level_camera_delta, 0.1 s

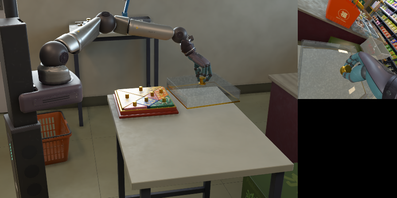R 251 667 1825, 0 100 1, 92 0 -38, 16, tips 14 35 126, 23 66 124, 3 65 123, -10 40 66, -21 39 60. Base. Camera 792, 0 39 92, 100 0 0

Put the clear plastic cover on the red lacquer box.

R454456497500502500485t501518494i499491497m501491496r500500499l500499499 B500500500
